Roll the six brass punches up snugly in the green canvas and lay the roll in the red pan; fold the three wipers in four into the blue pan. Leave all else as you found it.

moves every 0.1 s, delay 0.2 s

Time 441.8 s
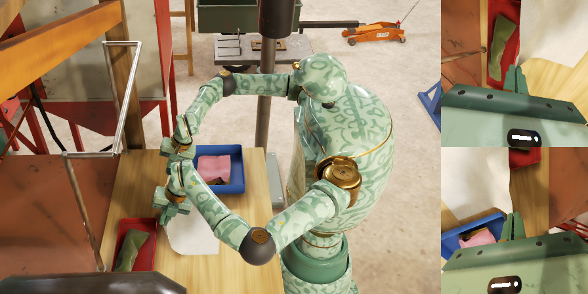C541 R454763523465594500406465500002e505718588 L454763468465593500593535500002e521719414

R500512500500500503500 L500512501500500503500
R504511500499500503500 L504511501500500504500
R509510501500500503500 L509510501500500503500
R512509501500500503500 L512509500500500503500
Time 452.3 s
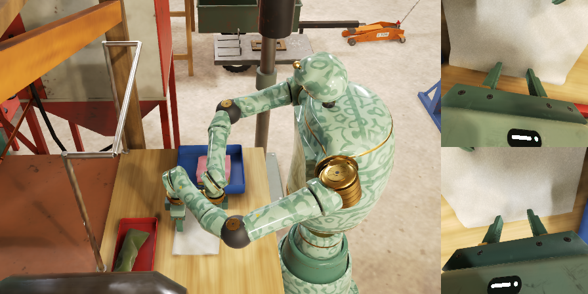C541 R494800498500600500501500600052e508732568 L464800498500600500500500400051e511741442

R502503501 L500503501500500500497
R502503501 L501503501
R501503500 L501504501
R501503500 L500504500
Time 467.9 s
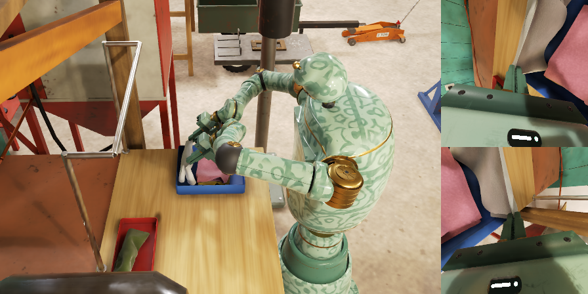C541 R472775581424565499435424500003e546748645 L472775550424565501565576500002e507709483

R513502501500501497500 L512502500500500497500
R512502500500501497500 L512502499499499497500
R512502500500500497500 L513501499499499497500
R513502501500500497500 L513501500500500497500
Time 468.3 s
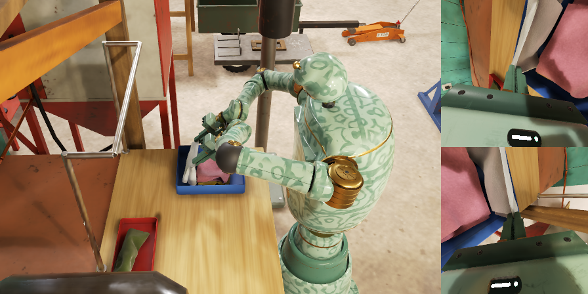C541 R478777581427569500431427501003e548748646 L478776550427568500568573500002e507708484

R513501501501500497500 L513501500500500497500
R513501500501500497500 L513501499500500496500
R513501500500500497500 L513501500500500496500
R514501501500500496500 L514501500500499497500
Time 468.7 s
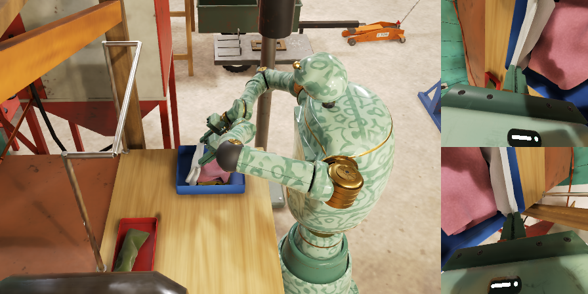C541 R483778581430571500429430500003e549748647 L483777550430572501572570499002e508708484

R513500501 L513500500500499498500
R508500500500500498500 L509500499500500498500
R503500500 L503500499
hold
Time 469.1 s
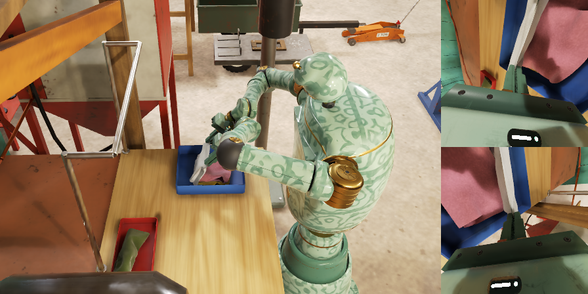C541 R488778581433575500425433500003e550747648 L488777550433574501574567500002e508707485

hold
hold
hold
R505503500501500497500 L505503499500500497500
R510506500501500494500 L510506500500500494500
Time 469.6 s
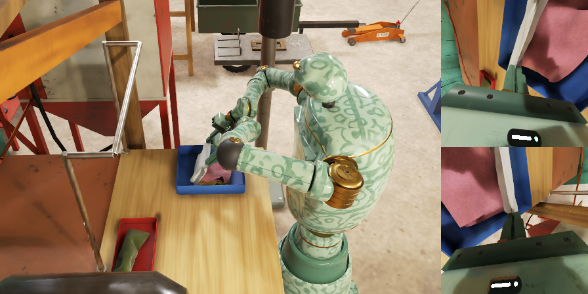C541 R488778581433575500425433500003e550747648 L488777550433575501575567500002e508707485

R512507500500500493500 L512507500500500492500
R511508501500500492500 L512508500500500492500
R510508500500500492500 L511508500500500493500
R510508500500501492500 L510508499500500493500
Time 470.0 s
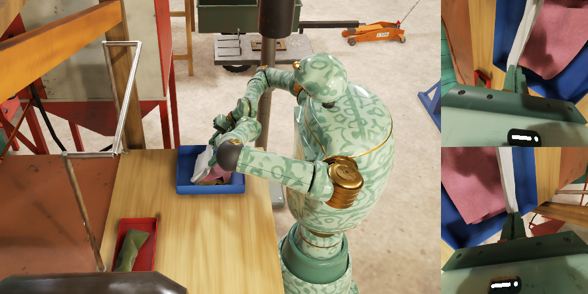C541 R492781581441581500419441500003e550746648 L492780550442581501581558500002e508709484

R510508500500501494500 L509508499500499493500
R509508500501500495500 L508508499500500494500
R508509501501500495500 L508508500500500496500
R508509500500500495500 L508509500500500496500
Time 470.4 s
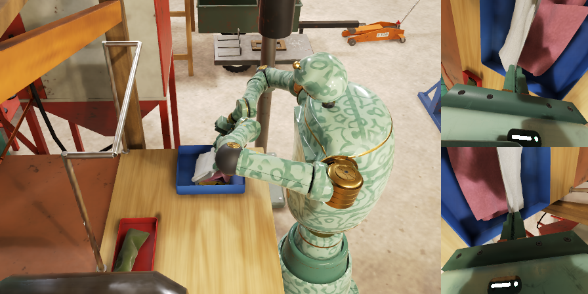C541 R496785581449586500414449501003e550747648 L496784550449586500586551500002e507711483

R508509500500500495500 L508509500500500495500
R507508500500500496500 L508507499500500495500
R507508500500500497500 L507506499
R507507501 L507507500500500499500
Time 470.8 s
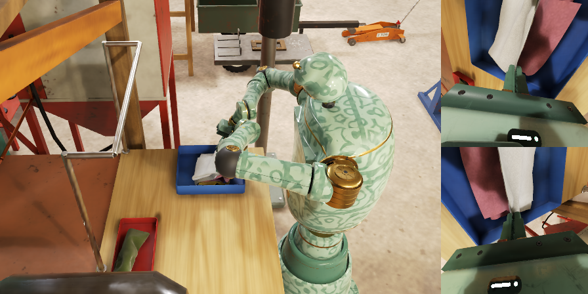C541 R500789581456590500410456501003e550747648 L499788550456590500590544499002e507714483

R506506501 L507506500500500499500
R506506500500500499500 L506505499
R507507500 L506505499500500499500
R506506501 L505505500
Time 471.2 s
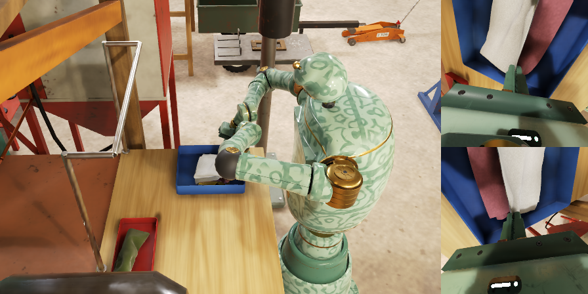C541 R502792581457590500410457501003e552748648 L502791550457590501590543499002e507715484

L503503500
hold
hold
R501500500501500499510 L501499499500500499510
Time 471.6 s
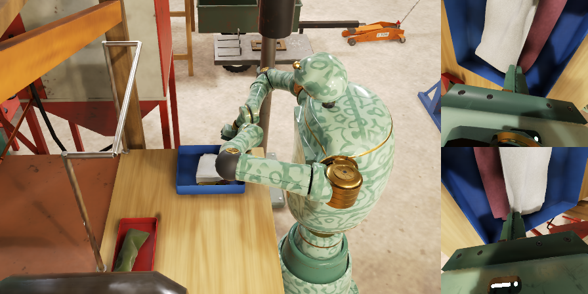C541 R504794581458591500409458501003e553749649 L503792550458591501591542499002e507716484

R501500500501500499515 L502499499500499499516
R502499500500500499500 L502499500500499499500
R503499500500500498500 L503499501500500498500
R505498500500500496500 L505498500500500496500
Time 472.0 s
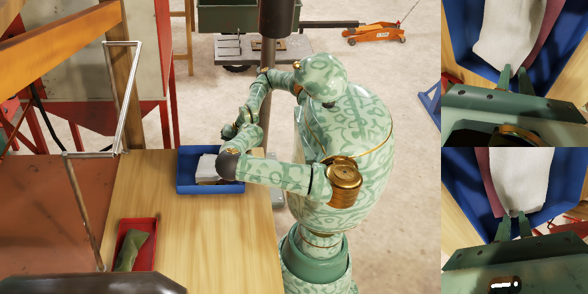C541 R504794581459591500409459500018e552748648 L504792549459591500591541500018e507716484

R507496499500500494500 L506496500500500495500
R507493499500500494500 L508494500500500494500
R508492500500500494500 L508493500500500493500
R508491500500500493500 L508491500500500493500
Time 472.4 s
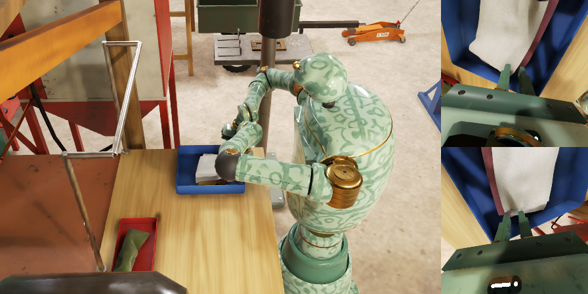C541 R507793581466594500406466500018e551747648 L506791550466594500594534500018e507716483

R506491500500500493503 L506490500500500493503
R505489500500500493500 L505489500500500493500
R504486500500500493506 L504488499500500494508
R500483500 L501485498
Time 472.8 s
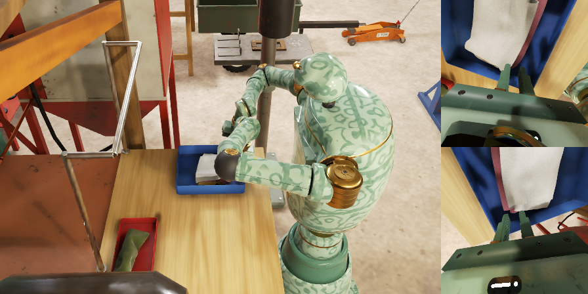C541 R510788581476597500403476500021e548744648 L509787550476597500597524500018e506714481

R496481500500500500506 L496483497500500500515
R492479500 L492480495
R488475499500500502507 L489477492500500501507
R484472499 L484474490500500502500
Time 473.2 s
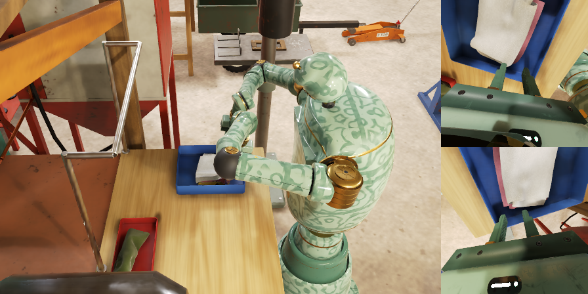C541 R508780581478598500402478500033e545739648 L508779548478598500598522500033e506709479

R483473499500500501500 L483474490
R489483500 L490484494
R497494500 L497495498
hold
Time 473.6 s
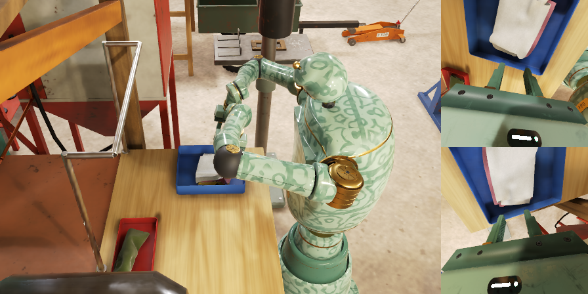C541 R502770581476597499403476500040e540733647 L502770544477597501597523500040e506703473

hold
R501495499500500501508 L501496485500500501508
R501489498500500501516 L502491470500500501515
R501486496 L502489464
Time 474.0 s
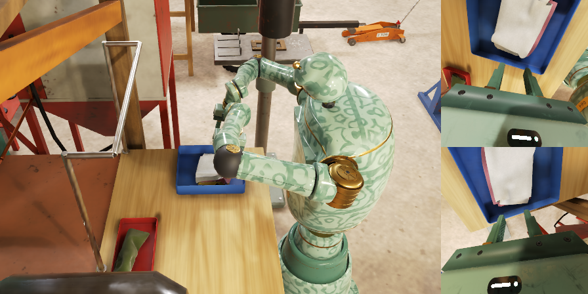C541 R502769581476597499403476500048e540733647 L501769542476597500597524500045e506702471

R501486496501500500507 L502489465500500500508
R501487498 L502489466
R501487498500500500508 L502489466499500500508
R501486497 L502489465e507496466
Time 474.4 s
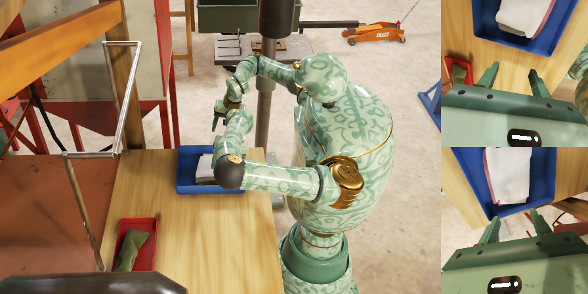C541 R502763579475597500403475500063e537728646 L502764527475597501597525500063e507698455

R501487497500500500508 L502489465499500500508
R501487497 L501489465
R501487498500500500508e495494497 L501489465500500500508
R501487498 L502489465
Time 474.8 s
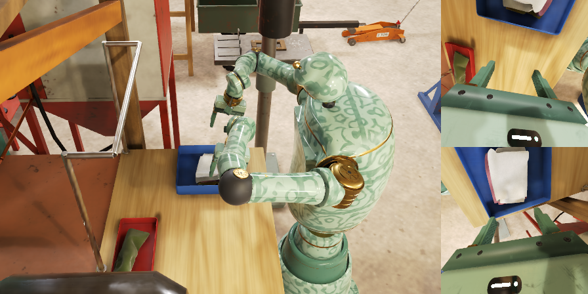C541 R503757578475597500403475500079e535724645 L502759511475597500597525499079e511696439

R501486497500500500508 L502489465499500500507
R501486497 L502489466
R501487497500500501507 L502489466500500500508
R501487497 L501489465
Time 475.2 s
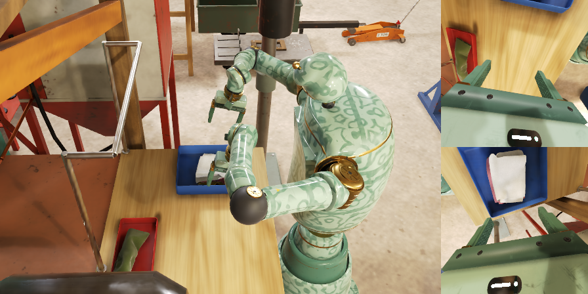C541 R503750577475597500403475500102e533720644 L502754494474597501597526499102e518695423

R501487498500500500508 L501490465499499500508
R501487498 L502489465
R501488498 L502489469
R500492498 L501494480
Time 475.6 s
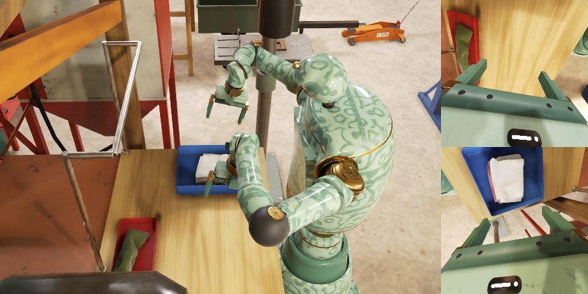C541 R503745576475597500403475500110e532716643 L503750481474597500597526500110e529696409

R500497499 L500498493500500500500
hold
hold
hold
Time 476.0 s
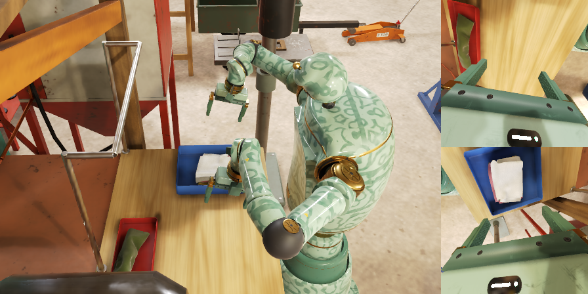C541 R503743576475597500403475500110e532714643 L502748475474597501597526500110e534697405

hold
hold
hold
hold
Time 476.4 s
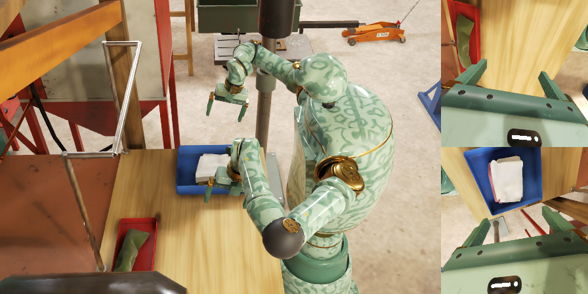C541 R503743576475597500403475500110e532714643 L503748475474597500597526500110e534697405

hold
hold
hold
hold
